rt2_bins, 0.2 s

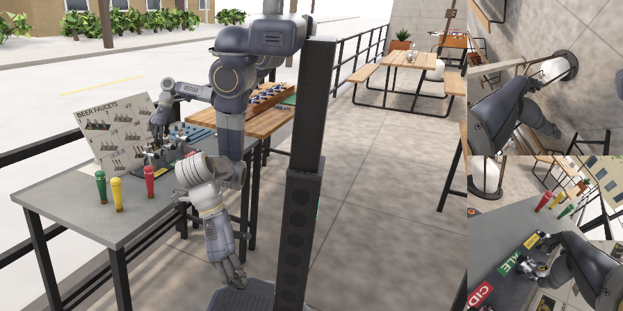R 516 -173 118, 1 0 -100, -3 100 0, 57, tips 5 7 123, 24 79 125, 7 80 125, -10 40 66, -21 39 60. L -28 462 139, -58 -43 -69, 5 -87 49, 96, tips 15 12 123, 21 -106 124, 4 -106 125, -13 -107 122, -28 -104 102. Base. Camera -182 1053 682, 27 -87 -42, -95 -30 3

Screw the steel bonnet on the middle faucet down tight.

0 120 123 128 128 128 132 107 132 129 129 128 128 128 128 128 128 128 128 128 128 128 128 128 128 128 128 128 128 0 128 128 128 128 128 128 128 128 128 128 128 128 128 128 128 128 128 128
